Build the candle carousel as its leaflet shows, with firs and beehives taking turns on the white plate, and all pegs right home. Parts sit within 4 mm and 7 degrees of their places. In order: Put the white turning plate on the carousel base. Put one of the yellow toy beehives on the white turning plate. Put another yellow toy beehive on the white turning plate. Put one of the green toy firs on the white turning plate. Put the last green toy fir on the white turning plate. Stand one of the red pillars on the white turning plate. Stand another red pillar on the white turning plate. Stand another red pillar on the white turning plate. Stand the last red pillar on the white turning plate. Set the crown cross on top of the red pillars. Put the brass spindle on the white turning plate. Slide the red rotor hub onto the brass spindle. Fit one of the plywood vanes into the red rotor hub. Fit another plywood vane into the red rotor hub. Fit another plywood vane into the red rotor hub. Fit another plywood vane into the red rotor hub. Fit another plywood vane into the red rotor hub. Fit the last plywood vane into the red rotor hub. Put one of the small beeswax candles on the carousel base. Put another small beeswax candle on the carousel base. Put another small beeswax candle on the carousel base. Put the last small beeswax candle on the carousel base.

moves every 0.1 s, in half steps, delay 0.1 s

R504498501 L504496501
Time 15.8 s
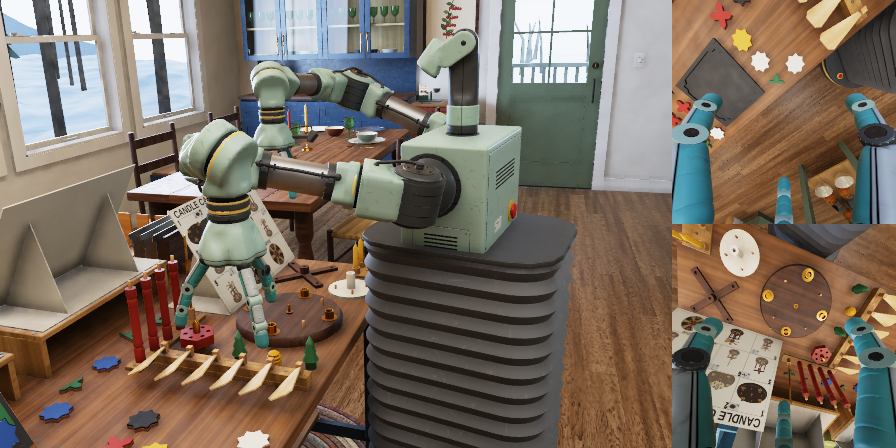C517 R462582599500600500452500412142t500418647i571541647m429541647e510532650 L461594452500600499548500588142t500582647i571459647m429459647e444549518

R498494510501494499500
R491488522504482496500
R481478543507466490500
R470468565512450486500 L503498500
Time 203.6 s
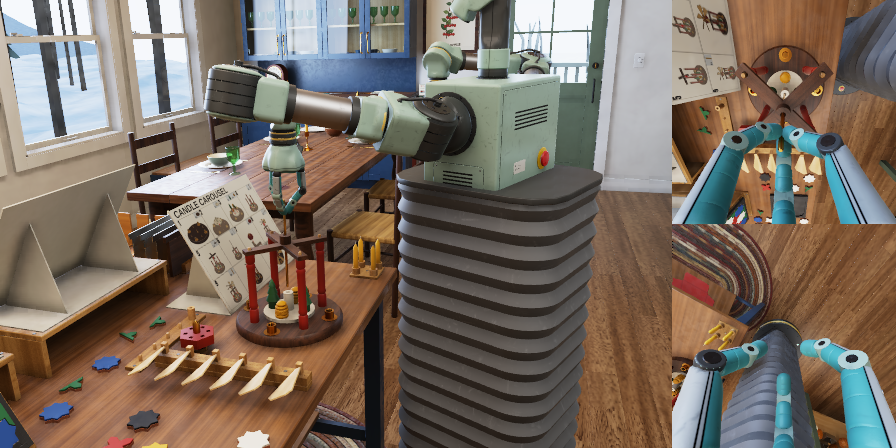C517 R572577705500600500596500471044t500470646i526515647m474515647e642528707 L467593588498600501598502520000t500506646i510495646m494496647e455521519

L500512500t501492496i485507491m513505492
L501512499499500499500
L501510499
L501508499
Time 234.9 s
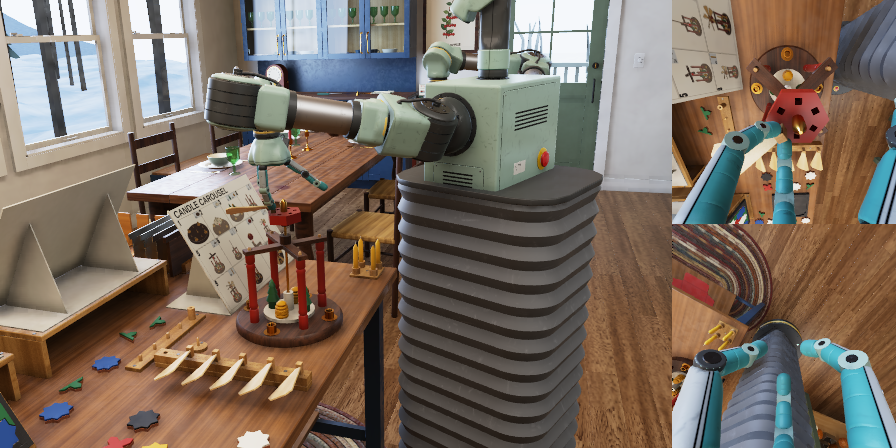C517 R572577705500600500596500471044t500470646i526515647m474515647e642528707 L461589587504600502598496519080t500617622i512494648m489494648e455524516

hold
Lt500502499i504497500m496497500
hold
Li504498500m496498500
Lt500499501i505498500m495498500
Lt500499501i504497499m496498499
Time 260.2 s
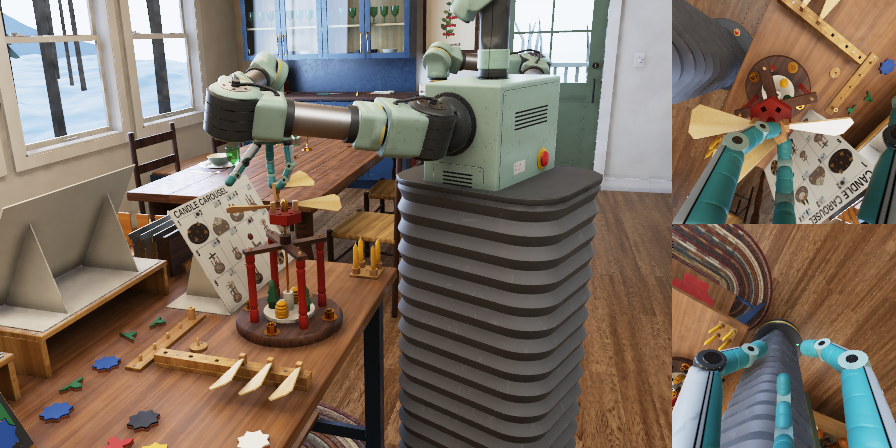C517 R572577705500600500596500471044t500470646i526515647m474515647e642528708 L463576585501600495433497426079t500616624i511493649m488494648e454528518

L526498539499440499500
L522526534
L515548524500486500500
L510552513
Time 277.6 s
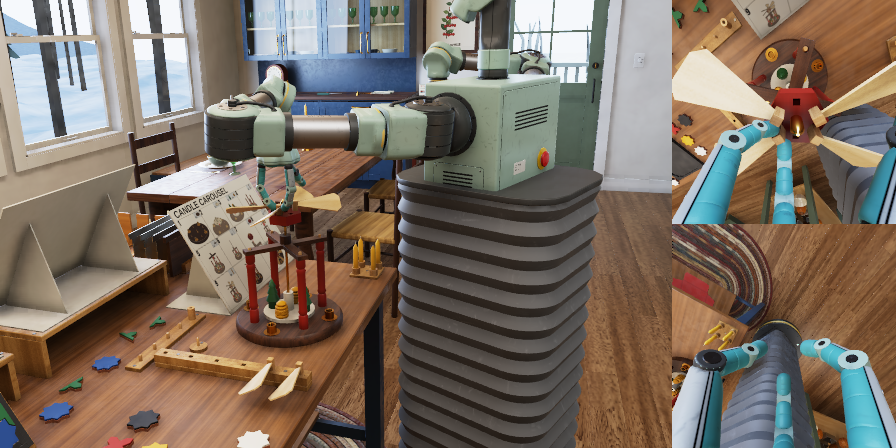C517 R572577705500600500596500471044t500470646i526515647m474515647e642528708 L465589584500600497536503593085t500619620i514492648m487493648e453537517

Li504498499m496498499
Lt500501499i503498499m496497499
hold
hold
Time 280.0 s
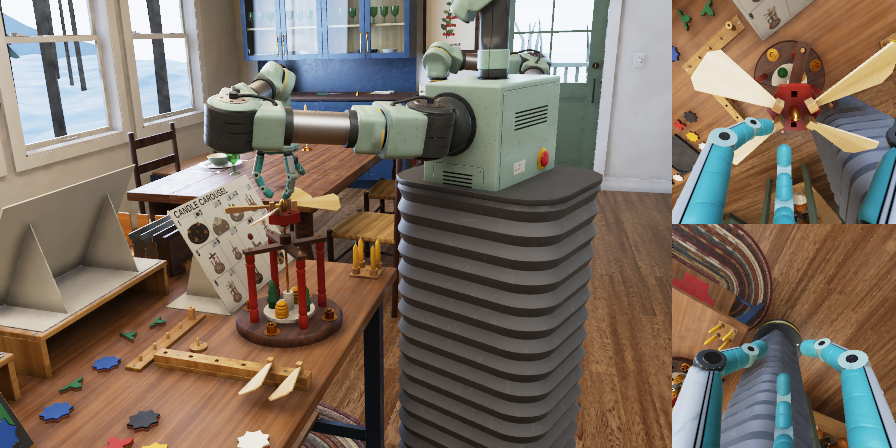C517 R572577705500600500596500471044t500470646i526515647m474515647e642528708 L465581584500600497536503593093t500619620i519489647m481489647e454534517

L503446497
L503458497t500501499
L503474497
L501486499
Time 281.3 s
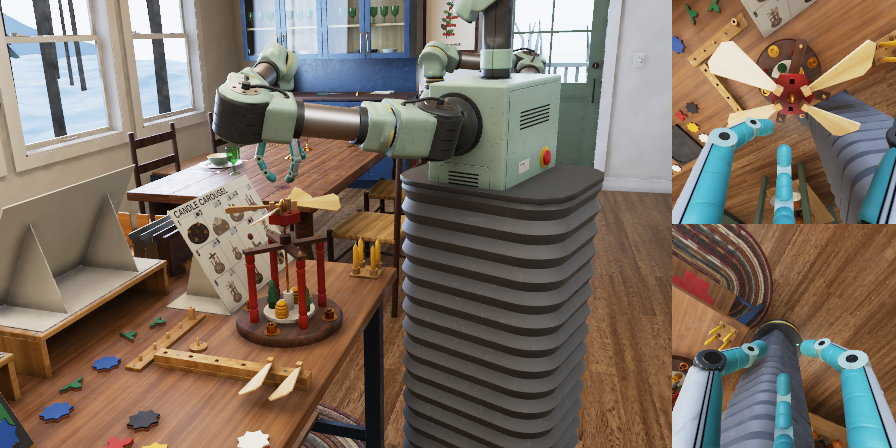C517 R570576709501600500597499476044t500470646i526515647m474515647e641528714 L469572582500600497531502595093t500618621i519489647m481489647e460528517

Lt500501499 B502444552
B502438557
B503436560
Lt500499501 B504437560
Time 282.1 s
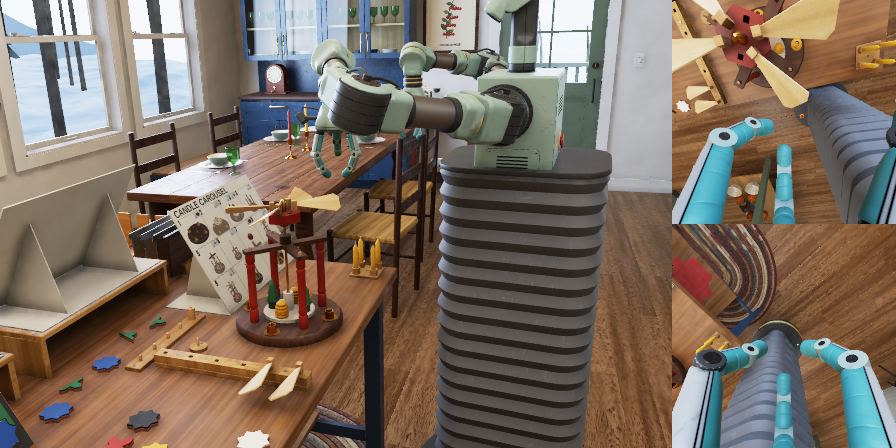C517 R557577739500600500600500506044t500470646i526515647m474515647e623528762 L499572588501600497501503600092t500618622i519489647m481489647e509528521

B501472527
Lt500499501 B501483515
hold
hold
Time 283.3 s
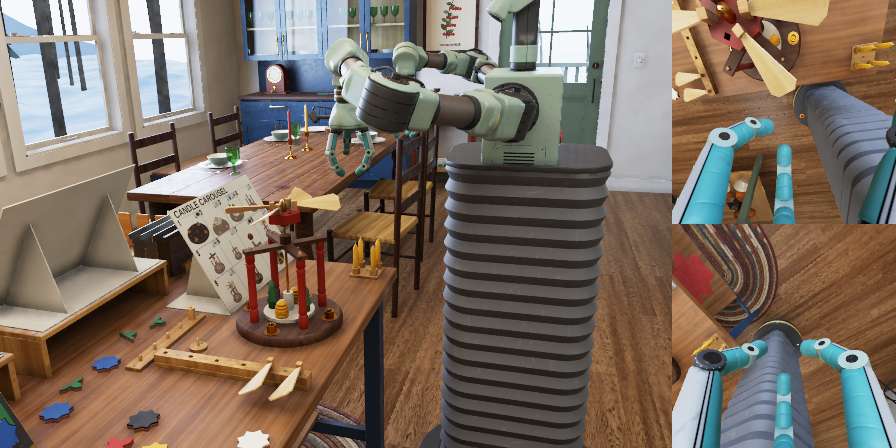C517 R553577744500600500599500513044t500470646i526515647m474515647e616528775 L505572590501600497495503600092t500618622i519489647m481489647e522528525

hold
Lt500499501
hold
L499502493
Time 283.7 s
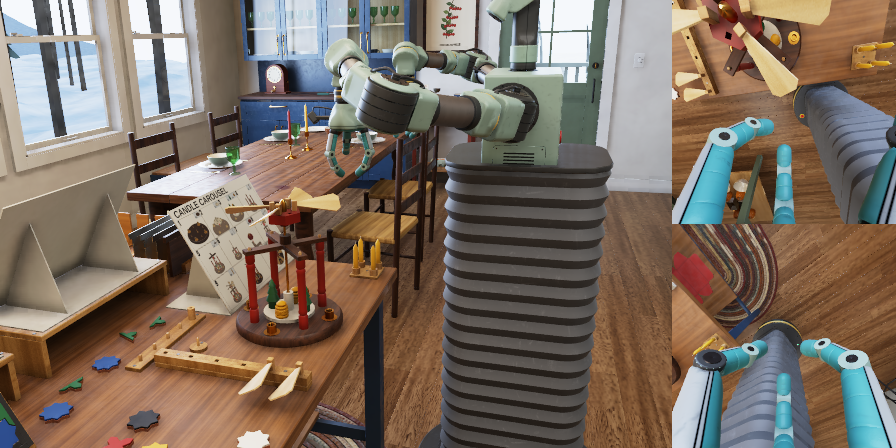C517 R553577744500600500599500513044t500470646i526515647m474515647e616528775 L505572589501600497495503600093t500618621i519489647m481489647e522528525

L491510479500504500500t500501499
L477524459501506501500
L463538436503510500500
L451550417503512500500t500499501
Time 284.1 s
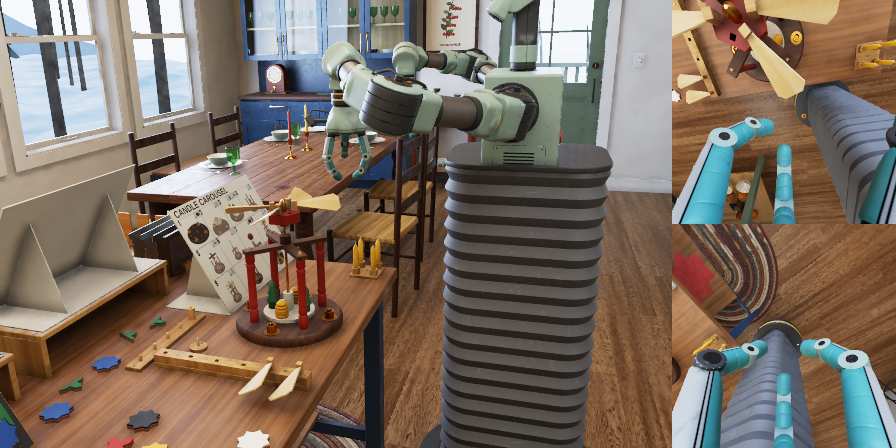C517 R553577744500600500599500513044t500470646i526515647m474515647e616528775 L503574586501600497497503600093t500619621i519489647m481489647e523529523

L442558400503514500500
L437564394501516501500
L436566390503518503500t500501499
L434566388503518503500
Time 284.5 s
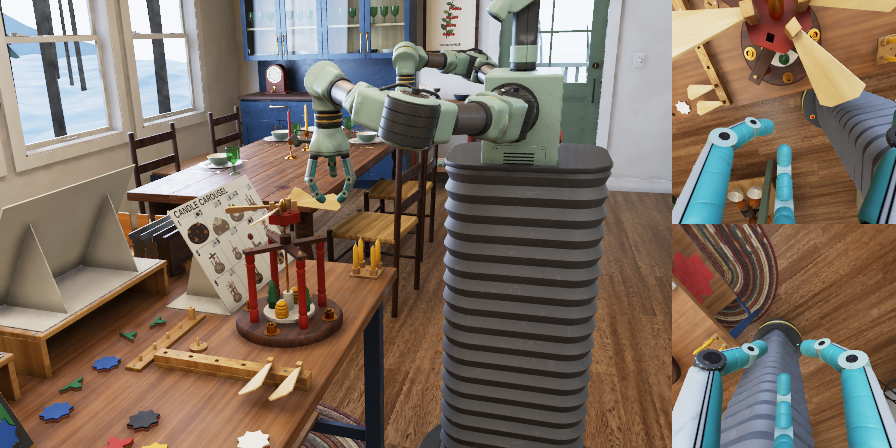C517 R553577744500600500599500513044t500470646i526515647m474515647e616528775 L493584571501600499505501600092t500618622i519489647m481489647e531534514

L434566388504518501500
L434566388503518500500t500499501
L436568390501518501500
L436568390501518501500
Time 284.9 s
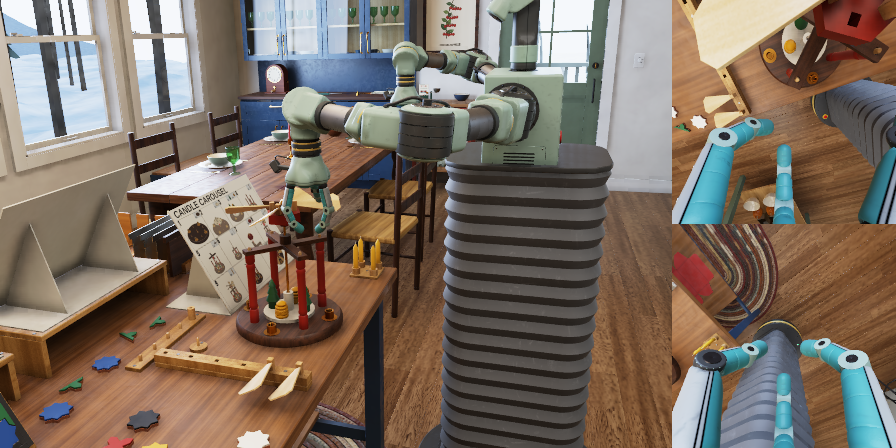C517 R553577744500600500599500513044t500470646i526515647m474515647e616528775 L482595554501600502515498599093t500618621i519489647m481489647e536539509

L434568391503518503500t500501499
L436572393503518503500
L440580400503522500500
L447592410503520500500t500499501
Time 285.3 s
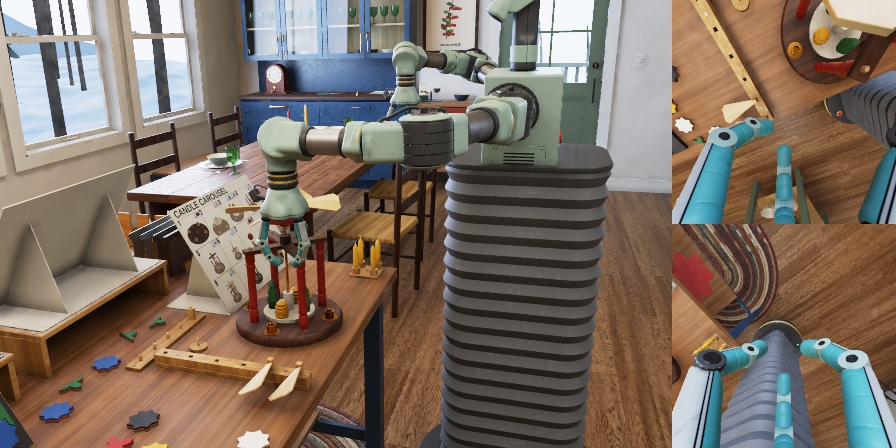C517 R553577744500600500599500513044t500470646i526515647m474515647e616528775 L471607536501600504525496597093t500619621i519489647m481489647e537542509

L453606426501514501500
L464616443
L477622461t500501499
L488618479
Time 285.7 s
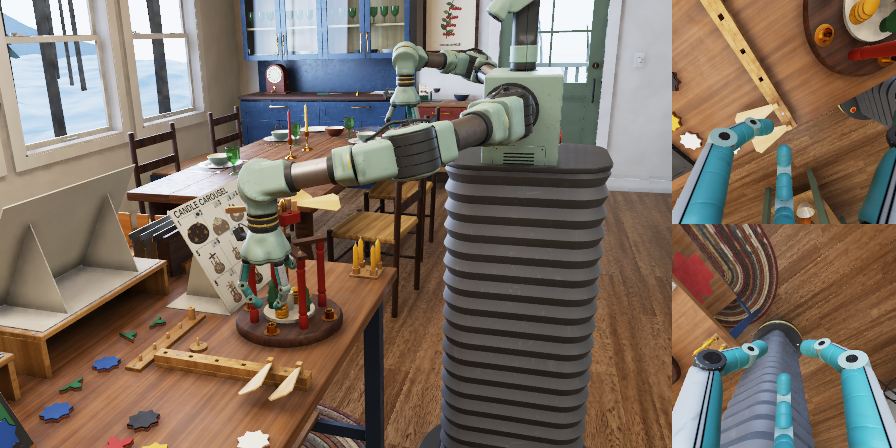C517 R553577744500600500599500513044t500470646i526515647m474515647e616528775 L463624525502600505532495595092t500618622i519489647m481489647e531548513

L496604490
L501586499t500499501
L503564503
L503542503
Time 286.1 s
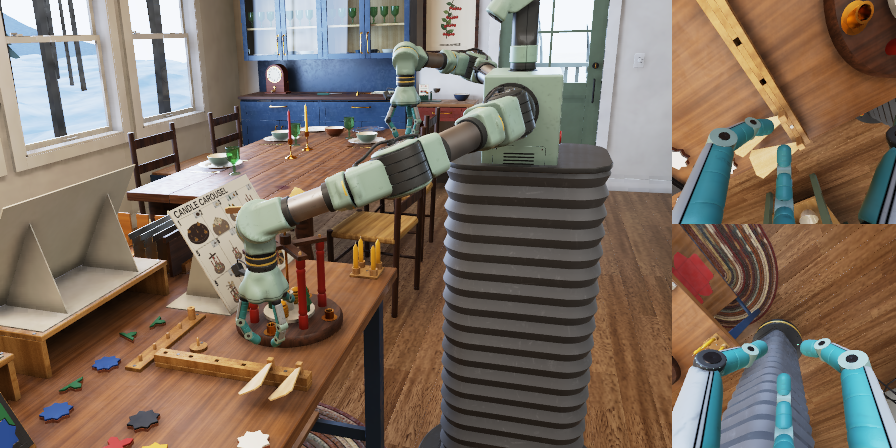C517 R553577744500600500599500513044t500470646i526515647m474515647e616528775 L462641522502600505532495595093t500618621i519489647m481489647e528556518

L503522503t500501499
hold
hold
Lt500499501
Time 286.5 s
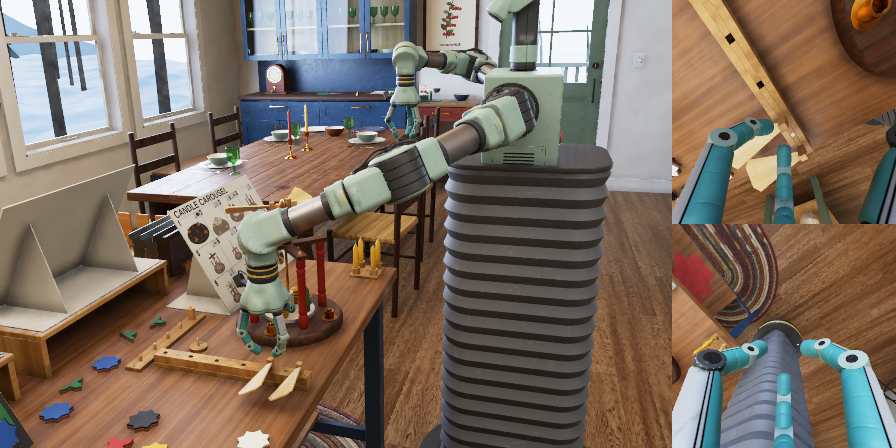C517 R553577744500600500599500513044t500470646i526515647m474515647e616528775 L462646523501600505532495595093t500619621i519489647m481489647e527559520

Lt500499501
hold
Lt500501499
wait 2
Lt500499501
L503494503
hold
Lt500501499
hold
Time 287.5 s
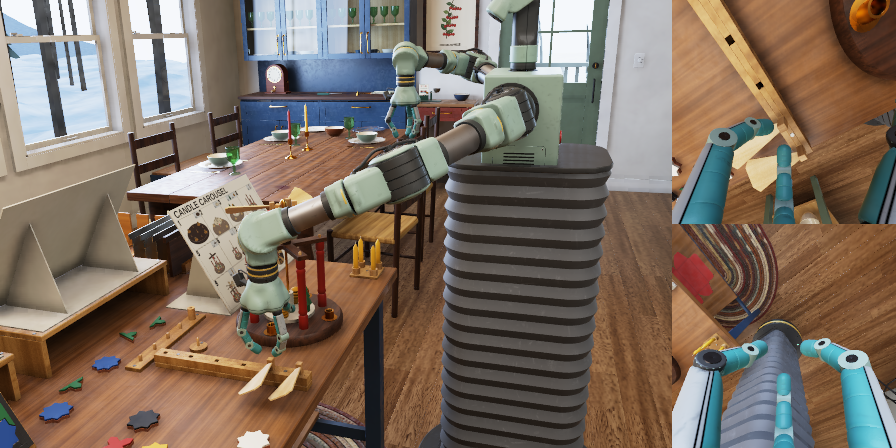C517 R553577744500600500599500513044t500470646i526515647m474515647e616528775 L462645523501600504532495595093t500618621i519489647m481489647e527559519

hold
L507512502t500499501
L510526504
L510536504
L507534504t500501499
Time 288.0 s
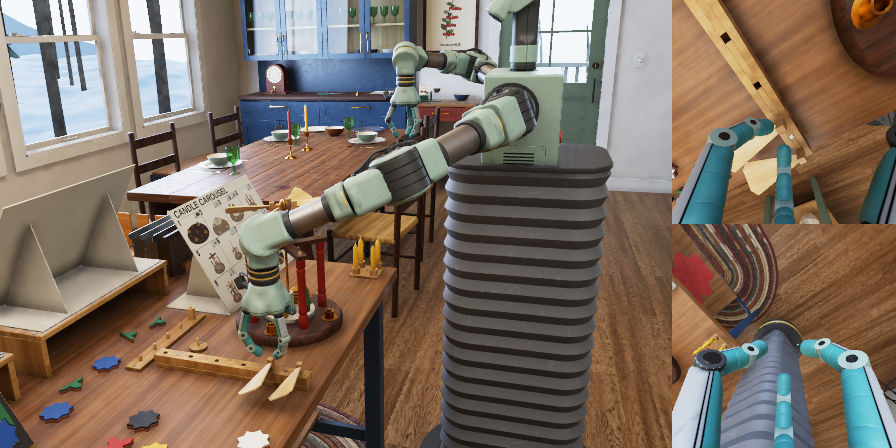C517 R553577744500600500599500513044t500470646i526515647m474515647e616528775 L462648523501600504532495595092t500618622i519489647m481489647e527560520

L504522504
hold
Lt500499501
L503498500
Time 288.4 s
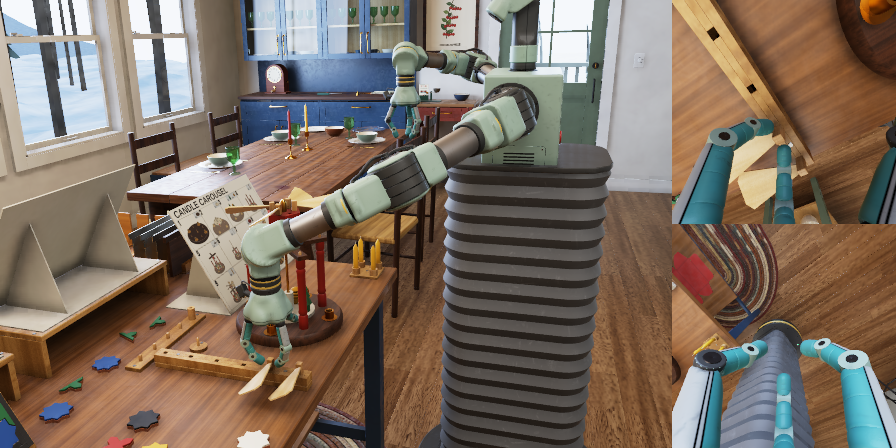C517 R553577744500600500599500513044t500470646i526515647m474515647e616528775 L463652524501600504532495595093t500619621i519489647m481489647e526562521

hold
Lt500501499
Li496502501m504502501
hold
Lt500499501i496502501m504502501
Li495503500m505503500
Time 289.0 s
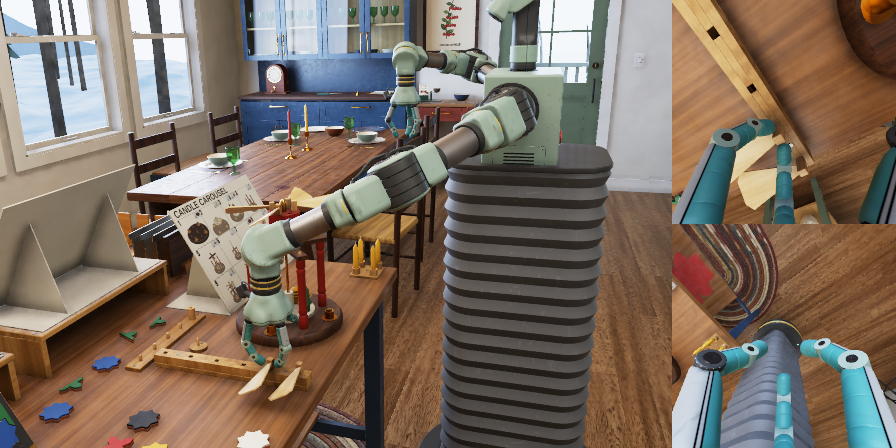C517 R553577744500600500599500513044t500470646i526515647m474515647e616528775 L463652524501600504532495595090t500619621i517490648m483490648e526562521

Li494503500m505503500
Lt500501499i494504499m506503499
Li495503499m505503499
Li492504496m508504497
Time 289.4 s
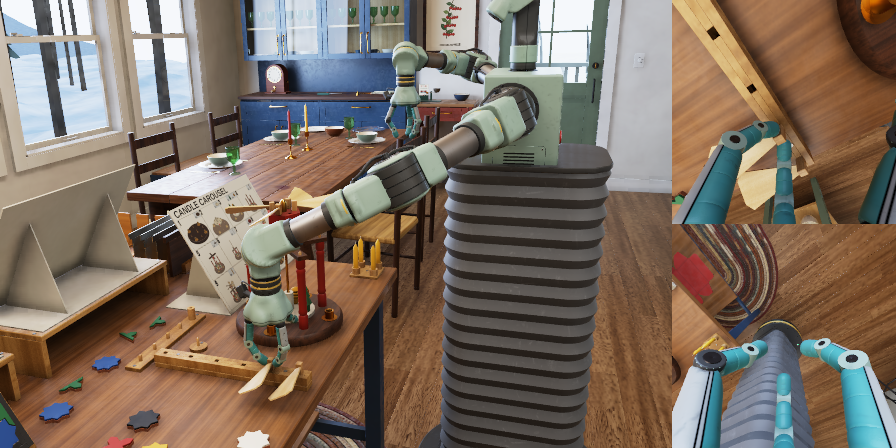C517 R553577744500600500599500513044t500470646i526515647m474515647e616528775 L463652524501600504532495595082t500618621i513493648m487493648e526562521

Lt500499501i490504495m509504497
Li489503495m510503496
Li488502495m512502495
Lt500501500i488501495m512501495
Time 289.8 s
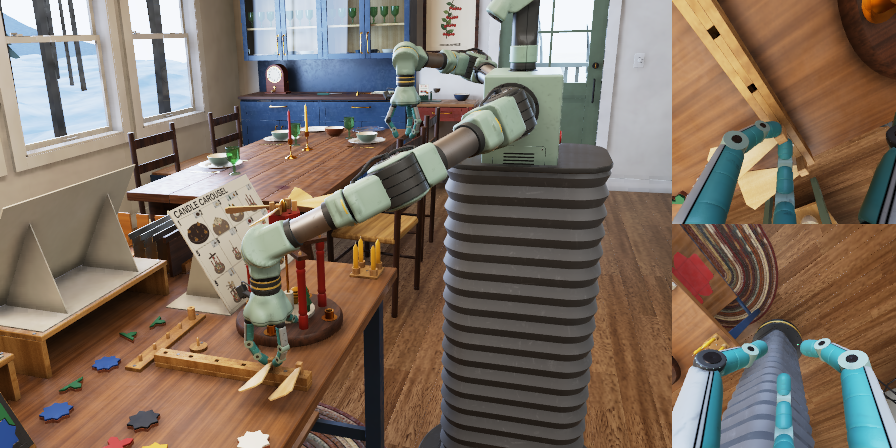C517 R553577744500600500599500513044t500470646i526515647m474515647e616528775 L463652524501600504532495595080t500618622i512495648m488495648e526562521

Lt500501499i487500495m513500495
hold
L503494503
L503486500
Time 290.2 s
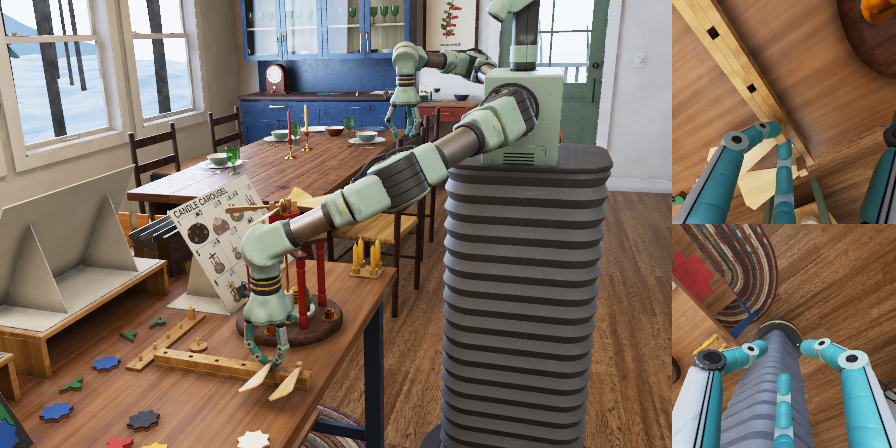C517 R553577744500600500599500513044t500470646i526515647m474515647e616528775 L463652524501600504532495595081t500618621i512494648m489494648e526562521

L503476500
L503462500
L504450501
L504430501
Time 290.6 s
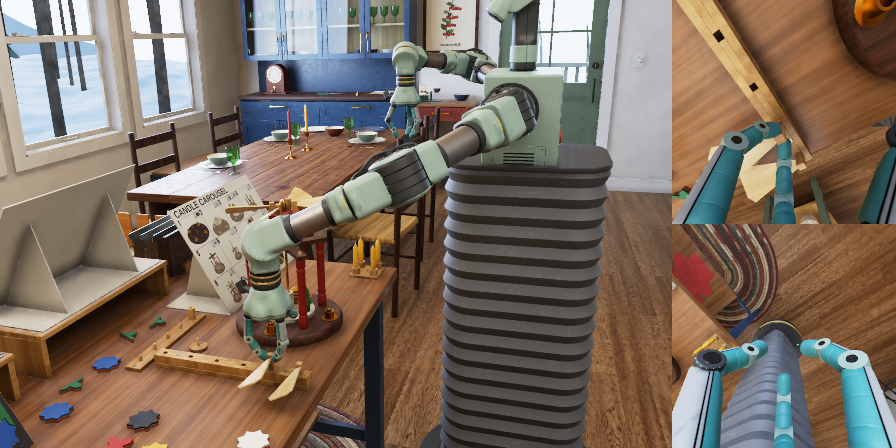C517 R553577744500600500599500513044t500470646i526515647m474515647e616528775 L463649524501600504532495595081t500619621i512493648m489494648e527561520

L507412504
L520390512
L532378522499496499500
L543382531499480499500
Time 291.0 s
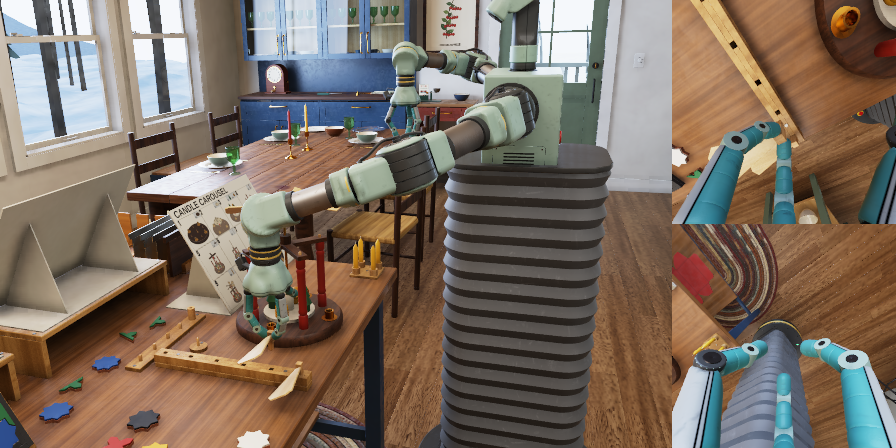C517 R553577744500600500599500513044t500470646i526515647m474515647e616528775 L464635525501600504532496595081t500619621i512493648m489494648e530554516

L549400533501458499500
L550424535501432499500
L550440535501414499500
L556448541501402499500
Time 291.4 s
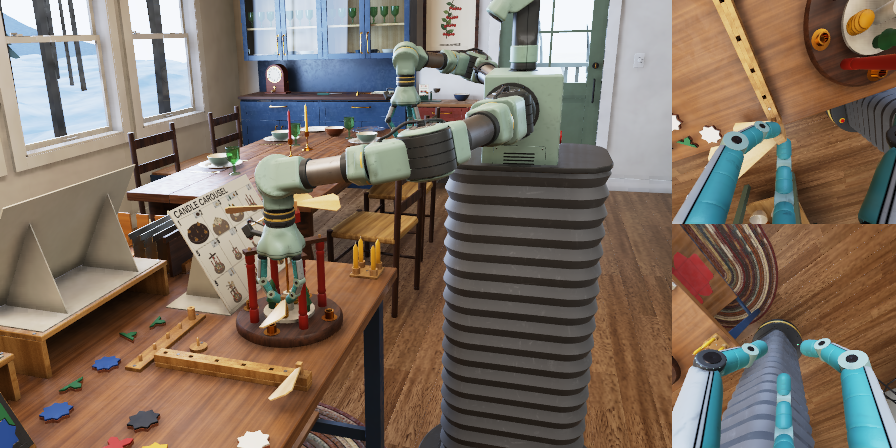C517 R553577744500600500599500513044t500470646i526515647m474515647e616528775 L471619530500600504509496600081t500619621i512493648m489494648e537547508

L560448545501396499500
L571448551503394497500
L577448557503394497500
L578448558503394497500
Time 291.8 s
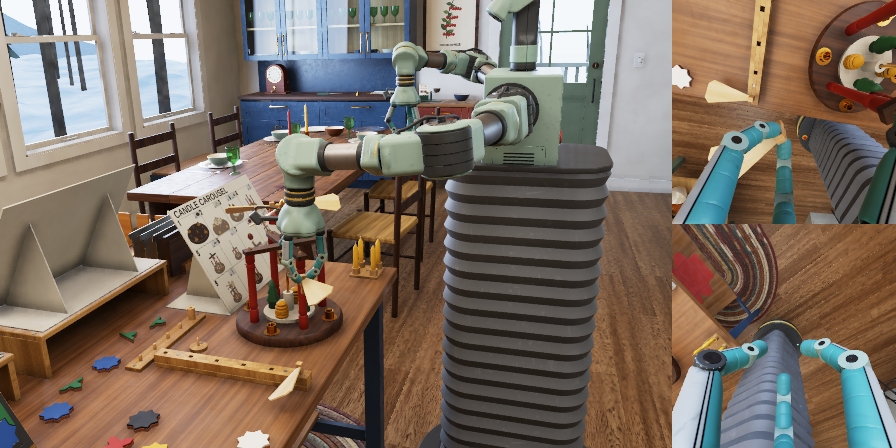C517 R553577744500600500599500513044t500470646i526515647m474515647e616528775 L481611537498600504454495589081t500619621i512493648m489494648e544545504

L574448559503394497500
L564448561501392499500
L555448560501394499500
L544448560501394499500
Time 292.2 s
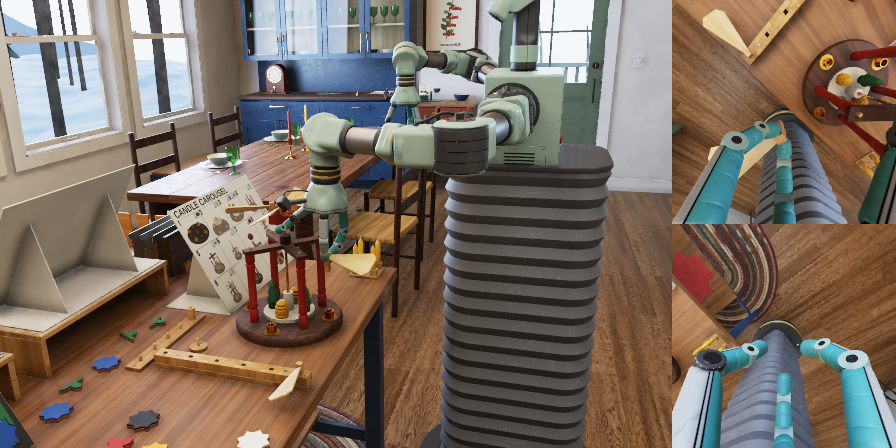C517 R553577744500600500599500513044t500470646i526515647m474515647e615528775 L492603546496600503412495548081t500619621i512493648m489494648e550544501

Re497502500 L533448560504394499500e477488511
L521448560504394499500
L512448561504394499500
L500448561501394499500
